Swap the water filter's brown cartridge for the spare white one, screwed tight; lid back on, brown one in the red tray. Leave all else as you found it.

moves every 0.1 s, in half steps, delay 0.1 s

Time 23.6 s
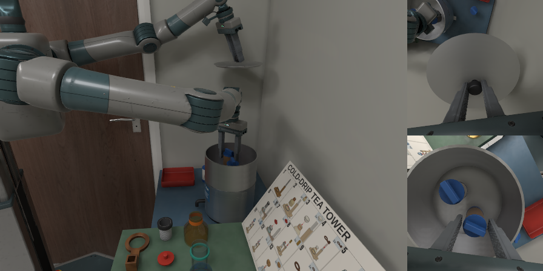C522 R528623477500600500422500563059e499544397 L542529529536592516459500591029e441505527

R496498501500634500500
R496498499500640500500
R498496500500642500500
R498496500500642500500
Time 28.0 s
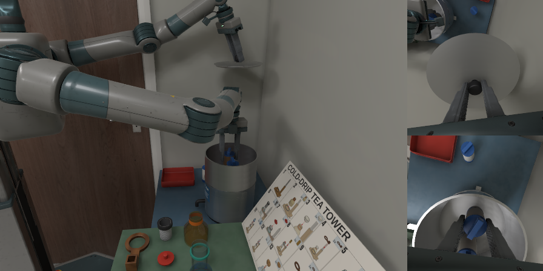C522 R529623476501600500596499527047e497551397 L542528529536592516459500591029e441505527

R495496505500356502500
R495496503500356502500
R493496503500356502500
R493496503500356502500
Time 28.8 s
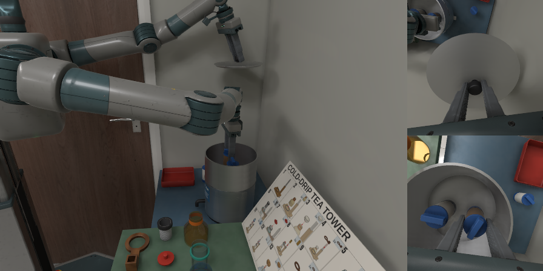C522 R529623476500600501475499597047e498546396 L542529529536592516459500591029e441505527

R494496501498362500512
R494496501498398500500
hold
hold
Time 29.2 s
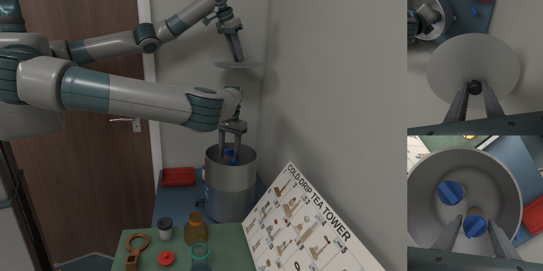C522 R528622477500600500419500559059e499544397 L542529529536592516459500591029e441505527

hold
hold
hold
hold
R498498502500542500500
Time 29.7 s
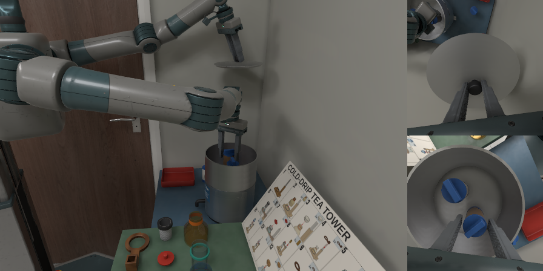C522 R528623477500600500416500555059e499544397 L542529529536592516459500591029e441505527

R498498502500586500500
R496498499500622500500
R496498499500636500500
R496498499500640498500
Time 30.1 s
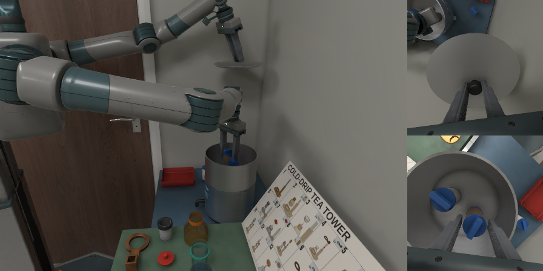C522 R528623477500600500447500585059e499544397 L542529529536592516459500591029e441505527

R496498499500642498500
R498496502500642498500
R498496502500642500500e493524505
R496498501500642500500
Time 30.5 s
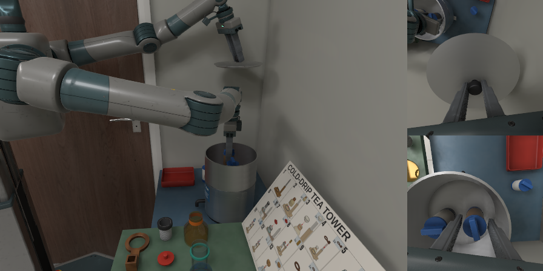C522 R529623477500600500522500598059e498546397 L542529529536592516459500591029e441505527

R496498499500642500500
R498498500500642500500
R496498499500642500500
R496498499500642500500
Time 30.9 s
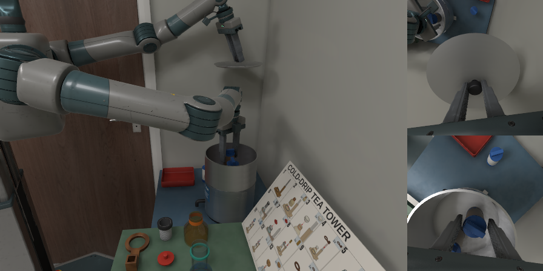C522 R529623476500600500584500554059e498550397 L542529529536592516459500591029e441505526

R496496501500642500500
R498496502500642498500
R496498499500642500500
R496498499500642500500
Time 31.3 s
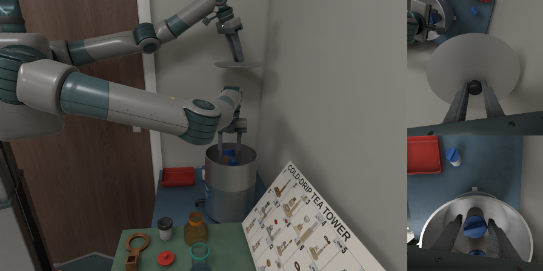C522 R528623477500600500598500480059e497552397 L542529529536592516459500591029e441505526

R498498500500642500500
R498498502498642500500
R496498501498642500500
R496498501498642500500
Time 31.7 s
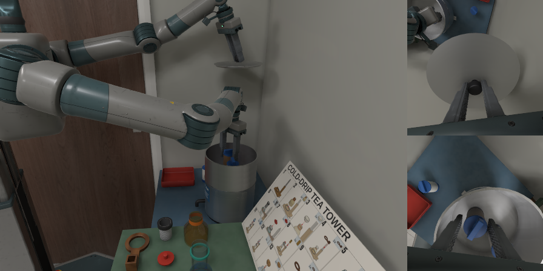C522 R528623476499600500556500417059e496555397 L542529529536592516459500591029e441505526

R496496499500642498500
R496496499500642498500
R498498500500634498500
R498496502500598500500
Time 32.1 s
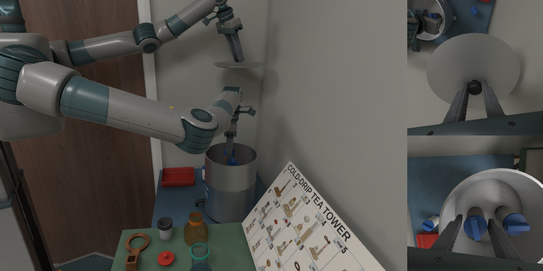C522 R528623476500600500481500402059e495559398 L542529529536592516459500591029e441505526

R496498501500556500500
hold
R496498499498508500460
R498496500498502500460
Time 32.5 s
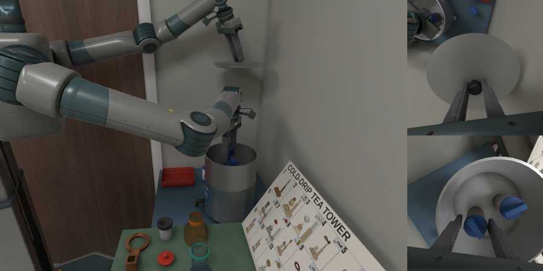C522 R528623477500600500450500413059e494561398 L542529529536592516459500591029e441505526

R498496500500500500460
R498496502500500500490
R498496502500492500490
R498496502500456500490
R498496502500414500500
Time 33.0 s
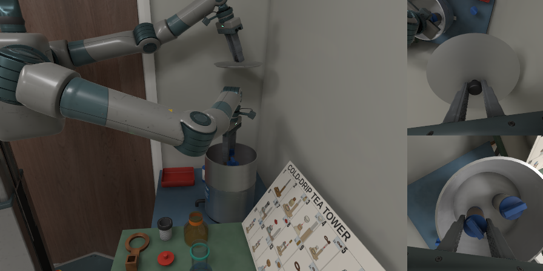C522 R528623476500600500450500413047e494561398 L542529529536592516459500591029e441505526

R498496502500382500500
R498496502500366500500
R498496502500360500500
R498496502500356500500
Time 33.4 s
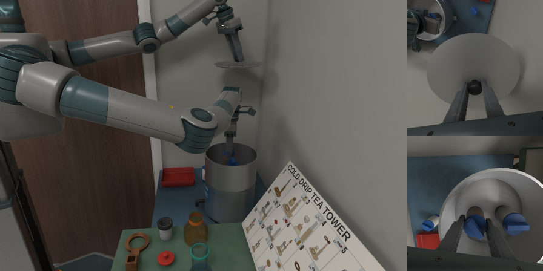C522 R528623476500600500500500400047e495558398 L542528529536592516459500591029e441505526

R498496502500356500500
R498496502500356500500
R497496504500356500500
R497496504500356500500
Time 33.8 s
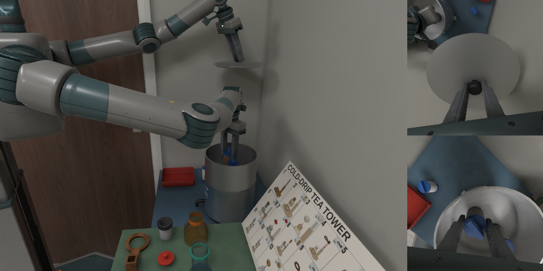C522 R528623476500600500570500429047e496554397 L542529529536592516459500591029e441505526

R497496504500356500500
R497496504500356500500
R497496504500356500500
R495496503500356500500
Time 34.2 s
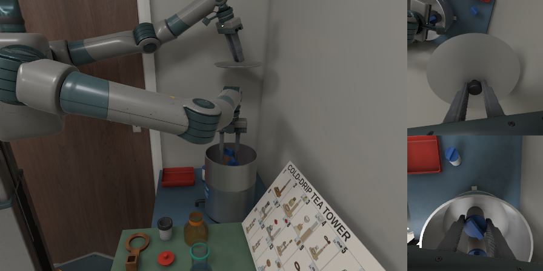C522 R529622476500600500600500498047e497551397 L542528529536592516459500591029e441505526

R495496503500356500500
R495496503500356500500
R495496503500356500500
R495496503500356500500
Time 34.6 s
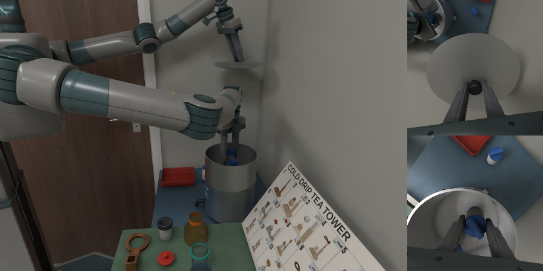C522 R529622476500600500573500569047e498548397 L542529529536592516459500591029e441505527

R495496503500356500500
R495496503500356500500
R495496503500356500500
R493496503500356500500
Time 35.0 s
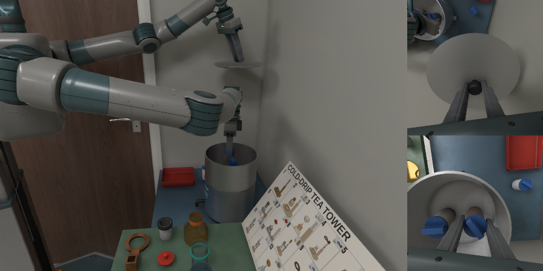C522 R529622476500600500503500600047e498546397 L542529529536592516459500591029e441505527

R493496503500358500500
R494496501500366500500
R496490501500400500500
R496484501
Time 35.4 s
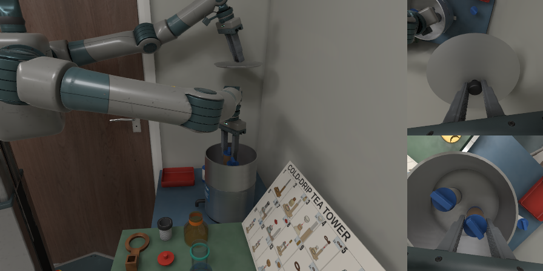C522 R529622476500600500432500574047e499544397 L542529529536592516459500591029e441505527

R496482501
hold
R496492499
hold
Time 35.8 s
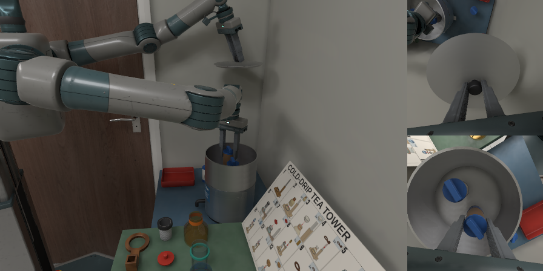C522 R528621477500600500416500555047e499543397 L542528529536592516459500591029e441505527

hold
R496488499
R496478501
R498448502500500498500
R498420502503502496500
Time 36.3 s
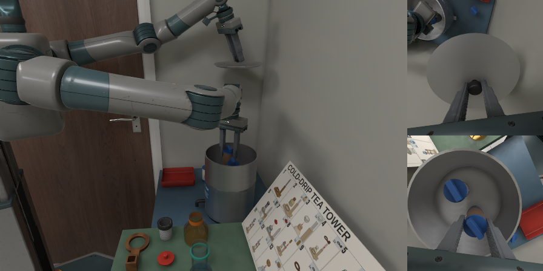C522 R528620476500600500416500555047e499542396 L542529529536592516459500591029e441505526

R497388504503502494500
R490372509505504493500
R471376526510504489500
R446392546512506488500
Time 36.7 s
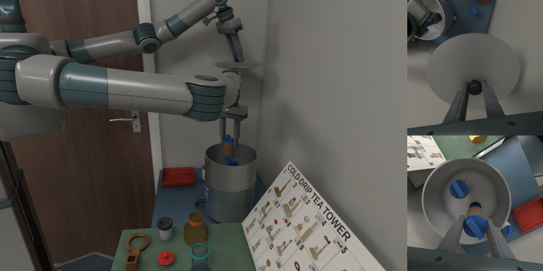C522 R528605477503600502417501556047e500535394 L542529529536592516459500591029e441505527

R422424568516506486500
R403454584518506487500
R394478592520506487500
R389494595520506489500
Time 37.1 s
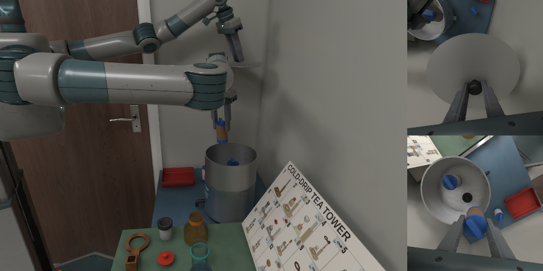C522 R519591486510599509419503558047e501529395 L542529529536592516459500591029e441505527

R392512594522506489500
R394528592520506489500
R397548585515506492500e484556570
R400566579509506497500e482560576
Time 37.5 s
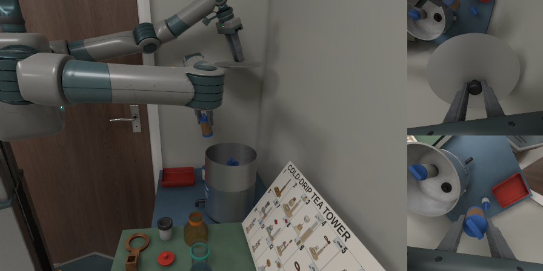C522 R503593501518596520421502562047e500532403 L542529529536592516459500591029e441505526

R408582570501506506500
R415596563494508511500
R424606555490508513500
R429614547488508512500
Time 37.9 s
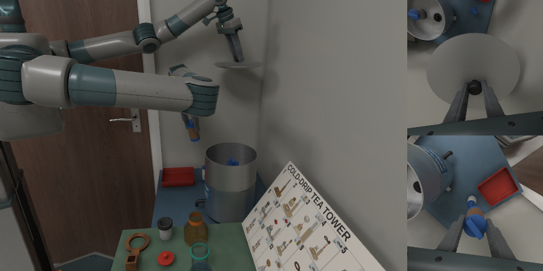C522 R488605513517596521424499564047e497541416 L542529529536592516459500591029e441505526

R434620542488506512500
R437620538490506513500
R439622537490506513500
R442622535488506512500
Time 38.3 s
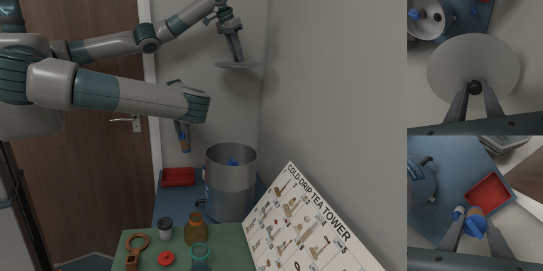C522 R478624520511598514426498568047e491552429 L542529529536592516459500591029e441505526

R446624532486506512500
R453622529486506512500
R465604517486504510500
R479578507487504508500
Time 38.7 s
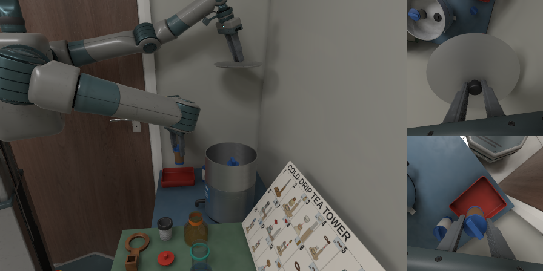C522 R470644526504600506429498570047e482562439 L542529529536592516459500591029e441505526

R490546500491502505500
hold
hold
hold
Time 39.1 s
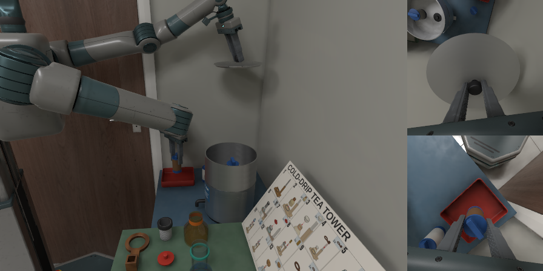C522 R467654527500600500430500571047e477567444 L542529529536592516459500591029e441505526

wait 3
R498496498
hold
hold
R500516498e488520502
R498538498e481528503
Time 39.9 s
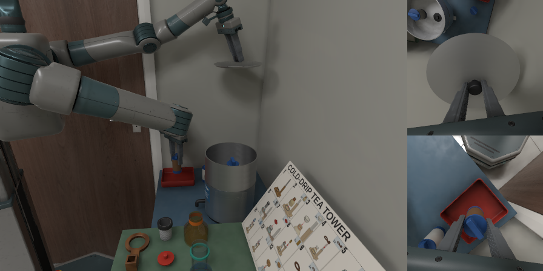C522 R467655527500600500430500571047e477567444 L542529529536592516459500591029e441505526

R498556498
R498560498
R498546498
R498530498
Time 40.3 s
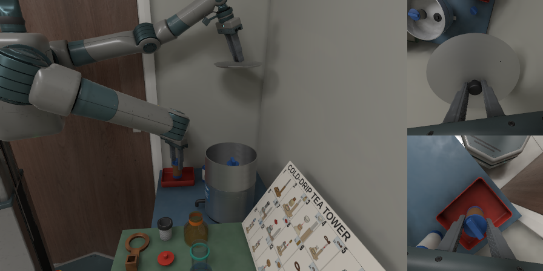C522 R467663527500600500430500571047e474572445 L542529529536592516459500591029e441505526

R498514500
R498504500500500500519
R498500500
hold
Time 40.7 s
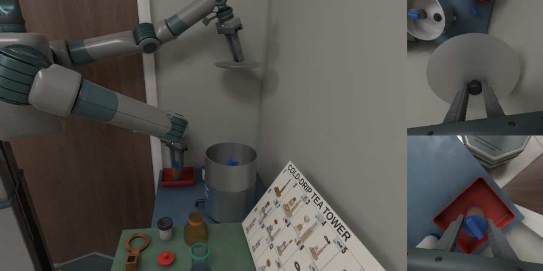C522 R467666527500600500430500571065e472574445 L542528529536592516459500591029e441505526

hold
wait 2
R498480498
R498456498
R502418498500498500500
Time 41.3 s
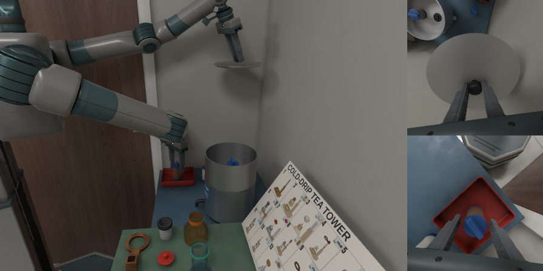C522 R467666527500600500430500571066e472574445 L542529529536592516459500591029e441505526

R509392497
R541394495500494500500
R578416492500492500500
R613452490500490500500
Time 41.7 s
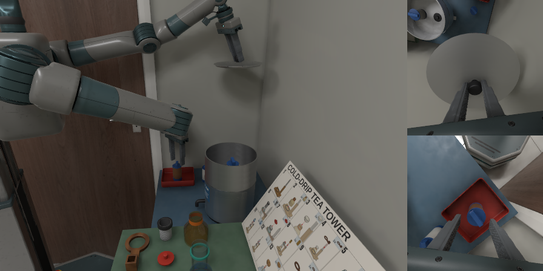C522 R469652527500600500429500570066e478566444 L542529529536592516459500591029e441505526

R632484487500490500503
R638508486500488500500
R636520488500488500500
R615522490
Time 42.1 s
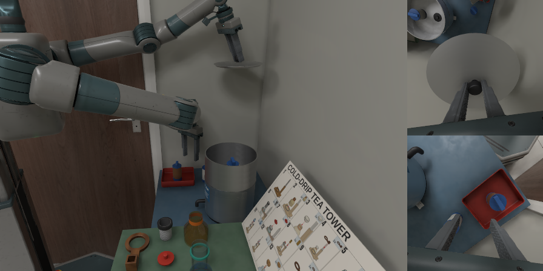C522 R488647525499600500425500566069e481561442 L542529529536592516459500591029e441505526

R584518491500494498500
R550512494
hold
R506500499
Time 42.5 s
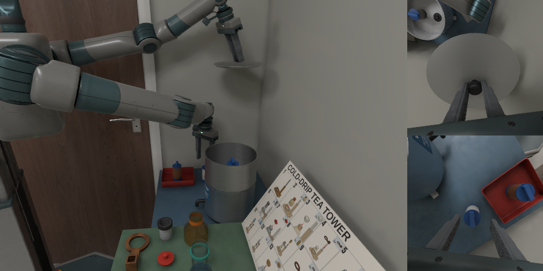C522 R504651524499600500422499563069e480560445 L542529529536592516459500591029e441505526

hold
hold
hold
R500508500500500500496
R502522500500500500493
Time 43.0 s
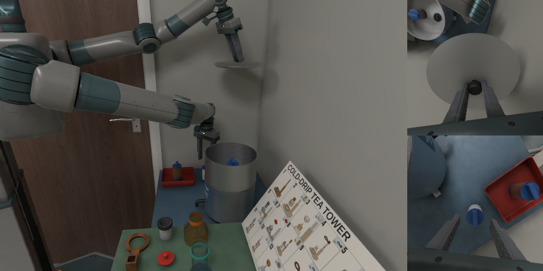C522 R505651524500600500422500563069e479560445 L542529529536592516459500591029e441505526

R502538500
R500550500
R498556500
R496558499500500498497
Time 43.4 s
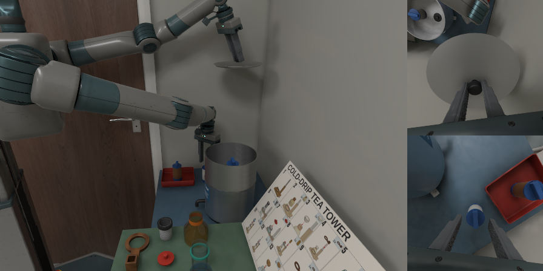C522 R506656524499600500422500563062e477563448 L542529529536592516459500591029e441505526

R496550497
R496538497
R497524495
hold
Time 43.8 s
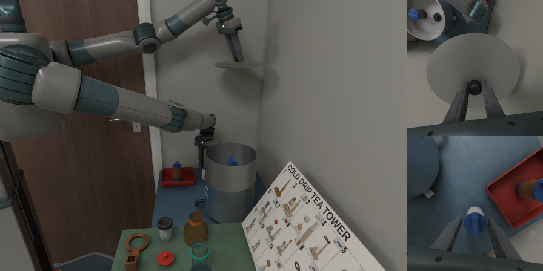C522 R506665524500600500422500563059e472567452 L542529529536592516459500591029e441505526

hold
R496498497502500500460
R496496497500500500460
R496496497500500500460
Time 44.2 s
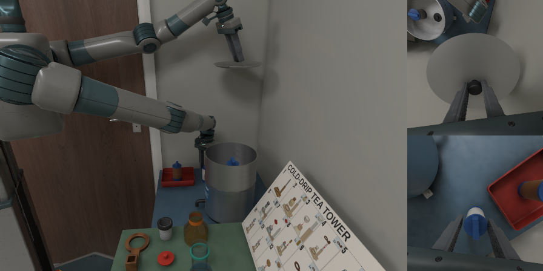C522 R506667524500600500422500563047e471568452 L542529529536592516459500591029e441505526

R496496497500500500490
R496496497500500500490
R496496497500500500490
hold
hold
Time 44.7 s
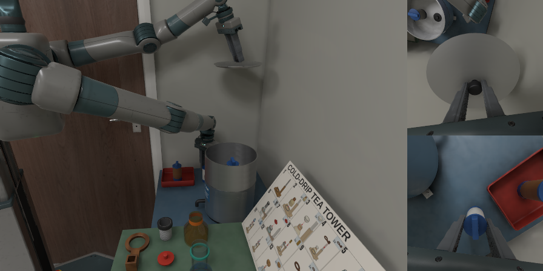C522 R506667524500600500422500563047e471568453 L542529529536592516459500591029e441505526

hold
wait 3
R495496495
hold
hold
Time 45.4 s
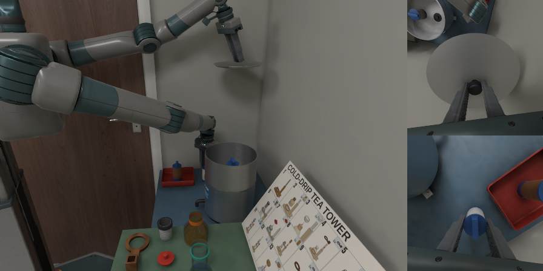C522 R506667524500600500422500563047e470568453 L542529529536592516459500591029e441505526

hold
hold
R496478497
R497456495
R504420490505498497500
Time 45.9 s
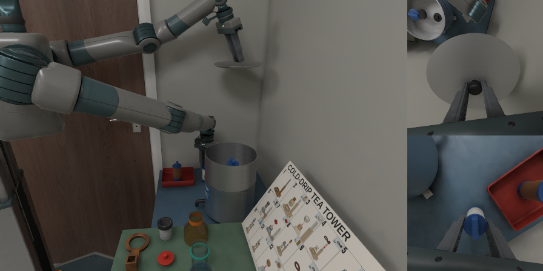C522 R506667524500600500422500563047e471568452 L542529529536592516459500591029e441505526

R509390483507498493500e569458426
R512370474512498490500
R515360470512498488500
R518356466514498486500
